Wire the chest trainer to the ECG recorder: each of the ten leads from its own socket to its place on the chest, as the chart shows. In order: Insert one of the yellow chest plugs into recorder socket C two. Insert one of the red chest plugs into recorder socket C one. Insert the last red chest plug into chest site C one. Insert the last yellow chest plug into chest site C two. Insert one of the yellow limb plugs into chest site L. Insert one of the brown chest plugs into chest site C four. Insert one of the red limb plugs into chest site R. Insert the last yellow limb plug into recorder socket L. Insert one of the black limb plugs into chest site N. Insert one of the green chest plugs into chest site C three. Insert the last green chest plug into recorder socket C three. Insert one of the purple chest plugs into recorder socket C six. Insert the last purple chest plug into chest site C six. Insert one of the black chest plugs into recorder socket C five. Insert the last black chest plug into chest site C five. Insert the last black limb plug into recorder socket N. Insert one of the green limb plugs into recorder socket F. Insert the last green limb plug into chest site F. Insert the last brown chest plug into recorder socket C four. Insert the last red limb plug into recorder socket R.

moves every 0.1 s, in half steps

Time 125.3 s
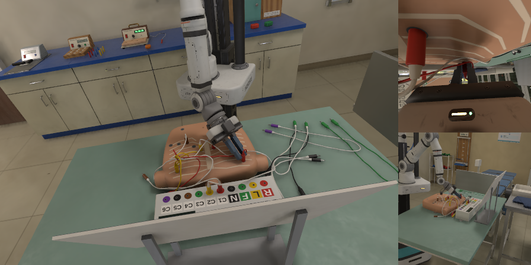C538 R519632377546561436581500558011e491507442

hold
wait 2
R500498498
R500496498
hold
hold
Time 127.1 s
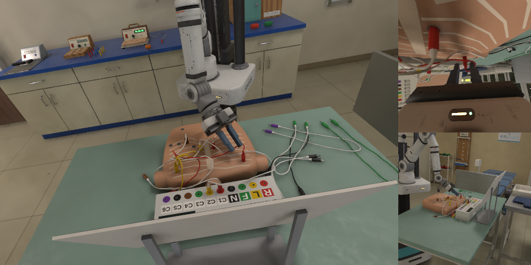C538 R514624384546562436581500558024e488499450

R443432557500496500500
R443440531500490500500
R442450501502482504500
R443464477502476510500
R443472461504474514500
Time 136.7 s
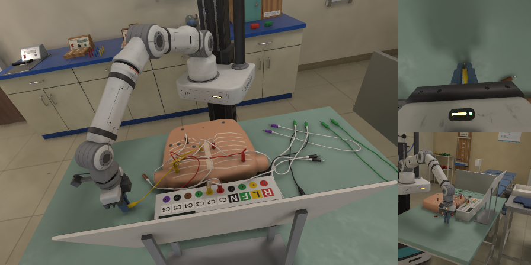C538 R422648349500600500481500598011e454545425

R454506493500492500500
R468506495
R480506497
R490504498500498500500
hold
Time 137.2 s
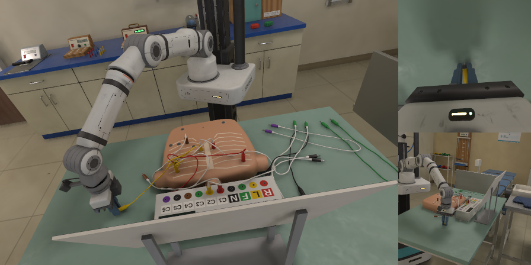C538 R416649348500600501478499597011e450552425

hold
hold
R500500500500500500516
hold
hold
hold
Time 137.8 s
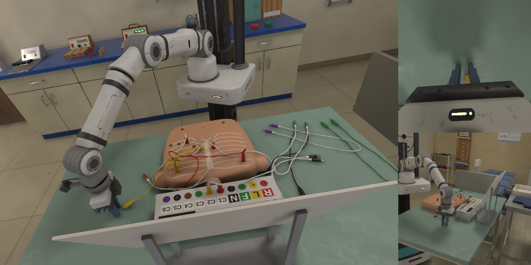C538 R416649348501600501478499597023e450552425

hold
hold
R500494500
R500476500
R500452500
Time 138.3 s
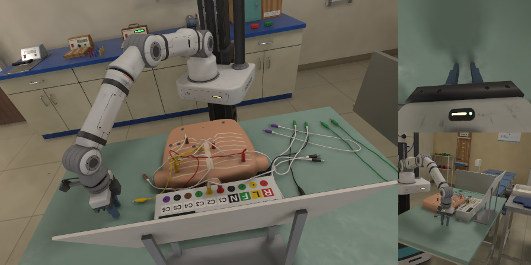C538 R416648348501600501478499597027e450551425

R500420502500502502500
R502394502500502506500
R510382502503506522500
R518384504505510538500
R528394503501514552500
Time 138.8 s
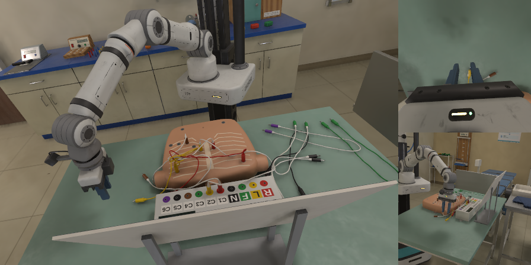C538 R417625349491600502481497598027e457534429

R532408505497514558500
R542430509493510558500
R552452509491504556500
R560488510489496554500
R564522510489488550500
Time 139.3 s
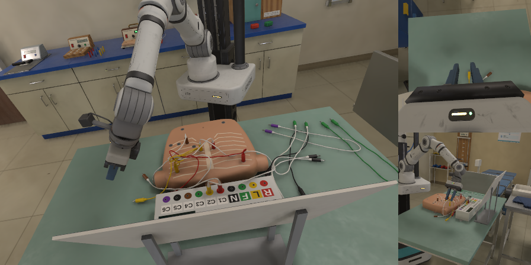C538 R427607350445584500491495600027e476518434

R554562509489484540500
R536590505489484532500
R510608504492490518500
R490610498
R480590497
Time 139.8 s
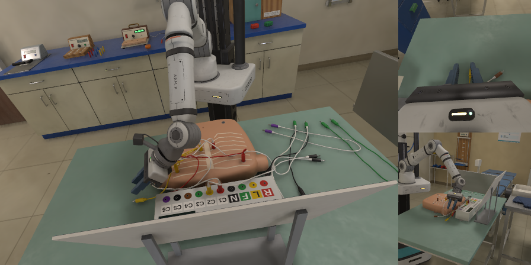C538 R435629352425564486481500598027e484527427

R480564497500500500500
R488532498
hold
hold
hold
hold
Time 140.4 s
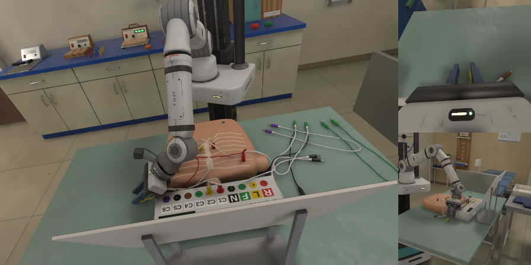C538 R432638351425564486481500598027e482533424

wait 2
R502498502500504496500
R504498502500508490500
R508498504500510486500
R512498504502512484500
R518498506502514482500
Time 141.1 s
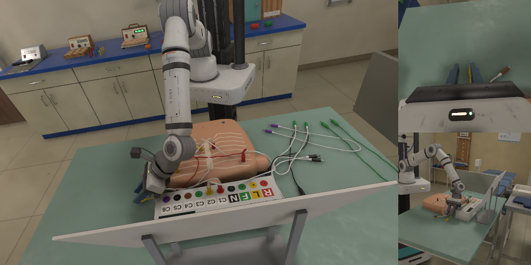C538 R434638352430571491488501599027e481532424

R522498507501516480500
R526500509501516480500
R532498509501516478500
R538500511501518478500
R538498513501518478500
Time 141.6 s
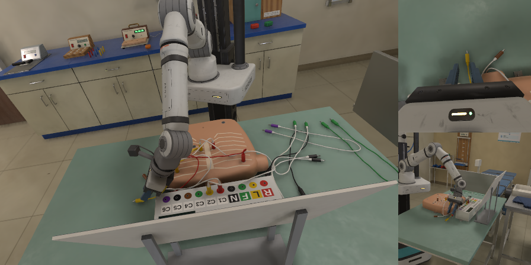C538 R441637354443582501503500600027e481530425

R524500509
R508500504500504494500
hold
hold
R500498500
hold
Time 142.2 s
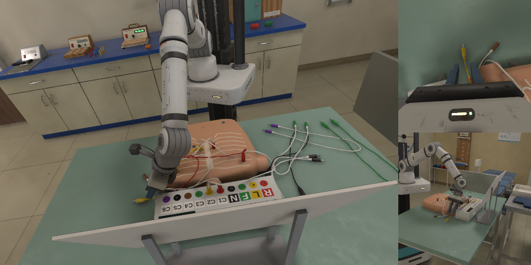C538 R445637355449586504507500600027e481530426

hold
hold
R474508503500498506500
R450518505500496514500
R442532505500496518500
R452538503500496516500
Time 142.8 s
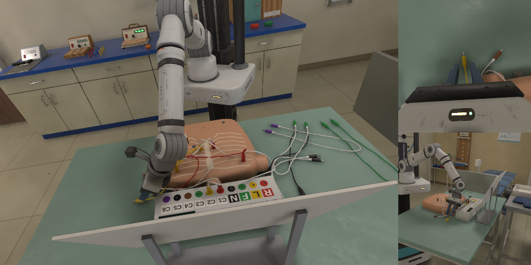C538 R437641356442582503505500600027e479533424

R472534501500498510500
R486524500
R496514500
R498508502
R500506502
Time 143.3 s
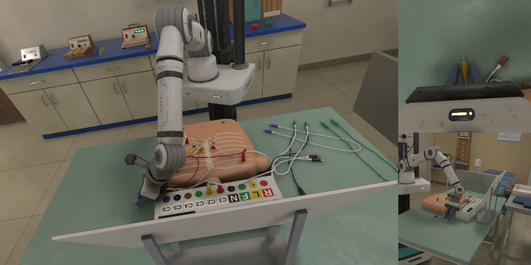C538 R433647356439579503505500600027e477537422

hold
hold
R500504500502500502473
hold
hold
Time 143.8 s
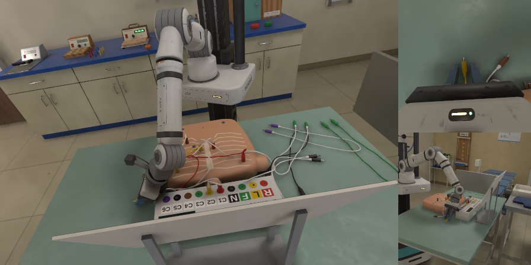C538 R433647356439579503505500600027e477538422

R502502500
hold
hold
hold
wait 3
R502480500
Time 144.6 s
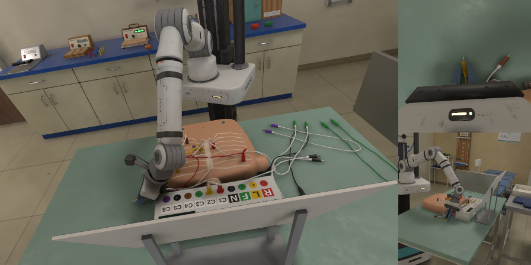C538 R433647356439579503505500600011e477538422

R502452500
R502416500
R504398502496500502500
R522396497484506506500
R542408495470512511500
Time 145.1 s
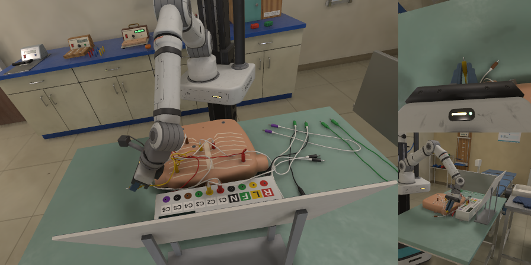C538 R434628356437578500506504600011e480525429

R558426491458516511500
R562442490452516509500
R562454492450514505500
R564462492450512501500
R566466492450512495500
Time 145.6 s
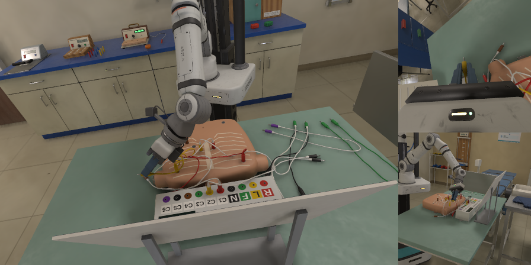C538 R450613354431569479517544588011e490512437

R568470492450510491500
R568472494450510487500
R570476494452508483500
R570480496453508479500
R572482496453508475500
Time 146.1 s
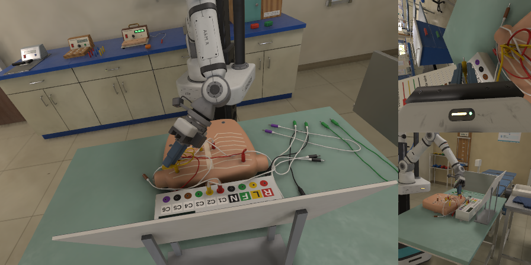C538 R467606352436562455530574560011e497505445

R572486496455506471500
R572486496459506469500
R572488498461506465500
R574488498463506463500
R570490498465506461500
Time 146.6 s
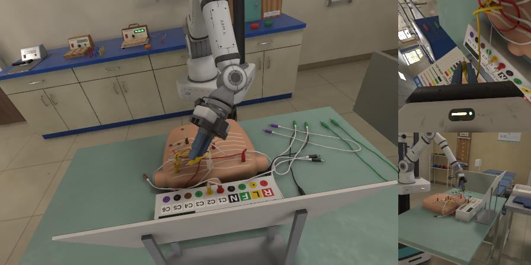C538 R486603352450559436555579529011e503500451

R570490498467506457500
R568490498471506455500
R568490500473506453500
R564492498477506451500
R562492498479508451500
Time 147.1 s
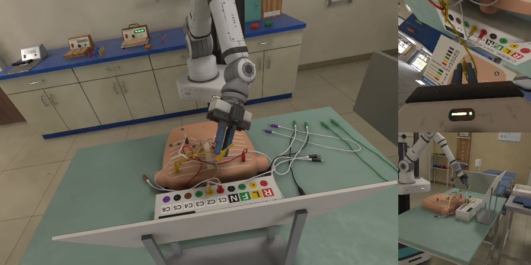C538 R503600351469557424583555507011e505497455

R562492498483508448500
R562494498485508448500
R558500499487508448500
R556508497491508452500
R548528497493508458500
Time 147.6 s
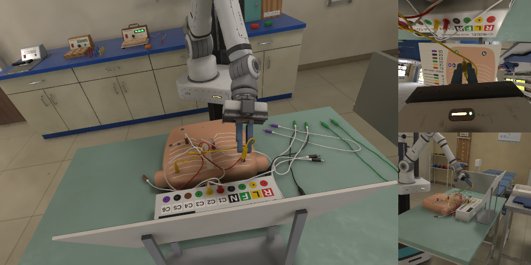C538 R518600351488556418599515496011e507497456

R536548497495506468500
R520578499498504482500
R508594500
R502590500500500498500
R500566500
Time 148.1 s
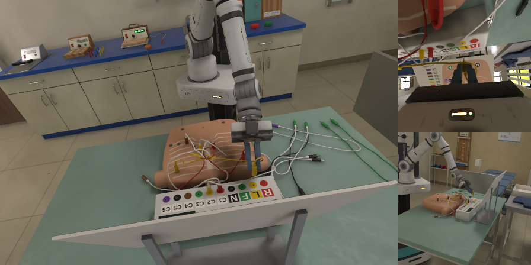C538 R523619350494556417600500492011e512507445

R498534500
R498512502
hold
hold
hold
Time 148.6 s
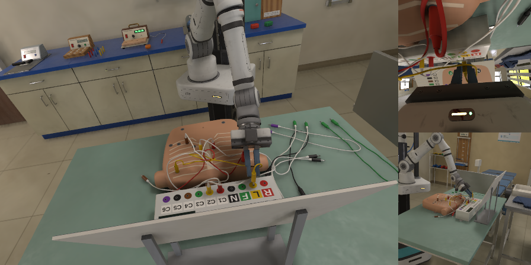C538 R523623350494556417600500493011e512510443

R500500498508500500500
R500500498514500500500
R500500496518500500500
R500500498518500500500
R500500498512500498500
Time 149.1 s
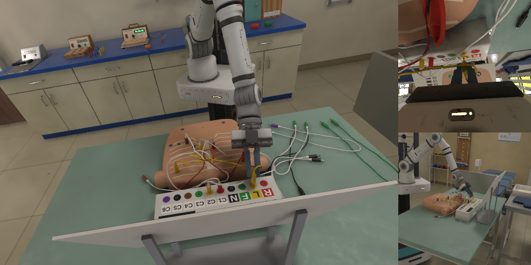C538 R523624350494565424600500493011e511508444

hold
hold
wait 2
R502500500
R502504500
R502508500
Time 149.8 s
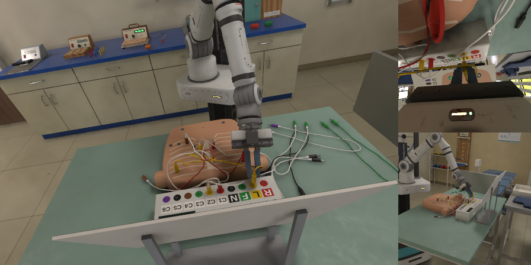C538 R523624350495566425600500493011e511508444

R502508502
R502506500
R500506500
hold
R500504500
